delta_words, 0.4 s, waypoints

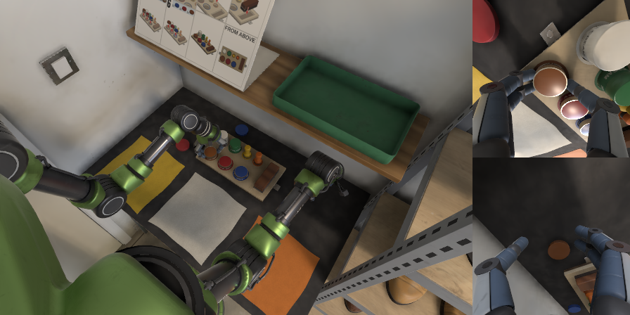R 311 920 437, 0 100 0, -85 0 -53, 73, tips 0 -46 145, 12 45 146, -12 44 146. L -89 956 615, 0 100 0, 98 0 19, 44, tips 0 30 144, 12 -31 146, -12 -30 146. Base. Camera 991, 1 85 52, 100 -1 0

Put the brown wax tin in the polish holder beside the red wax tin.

R right 0 open 1t500500500i500500500m500500500 L left 1 down 2 open 2t500502500i500499500m500499500 B500500500
